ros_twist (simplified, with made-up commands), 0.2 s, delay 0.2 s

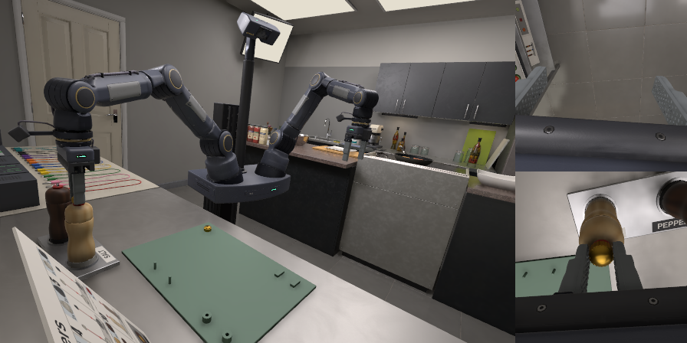R 298 -716 1047, -1 0 -100, -100 -9 1, 24. L 482 167 1139, 0 0 -100, 0 100 0, 110. Base. Camera 968 -784 1291, -71 66 -25, 65 75 11

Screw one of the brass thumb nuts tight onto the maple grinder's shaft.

right_twist: {linear: {x: 0.001, y: -0.003, z: 0.000}, angular: {x: 0.01, y: 0.00, z: -2.04}}
right_gripper: {position: 0.015}
left_twist: {linear: {x: 0.000, y: 0.002, z: 0.000}, angular: {x: 0.00, y: 0.00, z: 0.00}}
left_gripper: {position: 0.110}
cmd_vel: {linear: {x: 0.000, y: 0.000}, angular: {z: 0.00}}
